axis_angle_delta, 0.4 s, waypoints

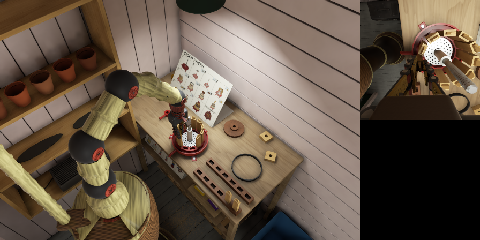R 404 -330 161, -1 1 -100, 57 -82 -1, 13. Base. Camera -498 -314 1442, 61 -2 -79, -9 -99 -5

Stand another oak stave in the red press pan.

position: -0.1 0.0 -1.1; rotation: -0.99 0.11 0.02 0.3; gripper: 0.0
